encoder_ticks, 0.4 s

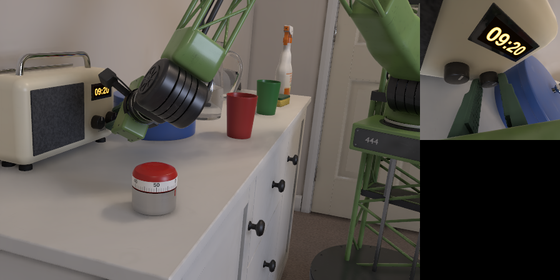R joints 12 51 97 104 -72 -92, 834 -399 51, -23 -90 -38, -59 -18 79, 27. Torso joints 533. Camera 1392 287 255, -76 -59 -26, -62 78 6
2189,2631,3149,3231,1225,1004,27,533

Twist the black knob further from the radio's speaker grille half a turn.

2200,2597,3188,3209,1341,1156,18,532
